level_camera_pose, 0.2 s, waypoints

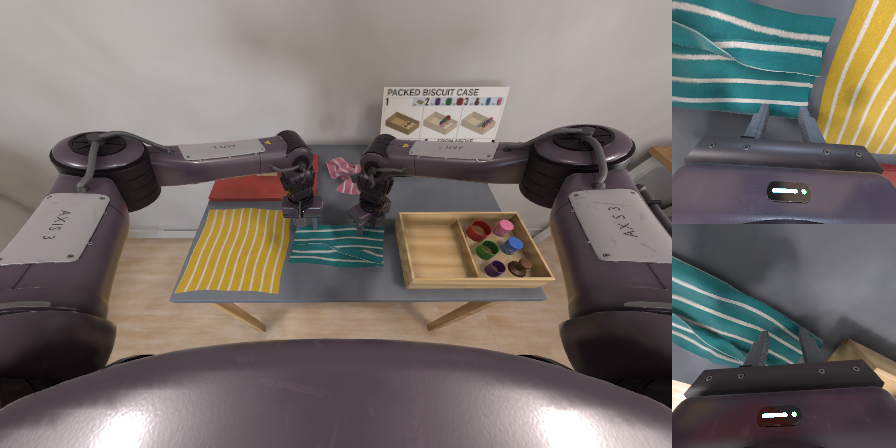R 97 600 383, 0 100 0, 85 0 53, 42. L -94 598 393, 0 100 0, -100 0 -1, 42. Base. Head 0 56. Camera 633, 0 83 55, 100 0 0
R524650346500600500585500553042 L476650348500600500400500499042 B500500500 E500500

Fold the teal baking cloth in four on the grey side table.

R524653346500600500585500553042 L477652348500600501400500499042
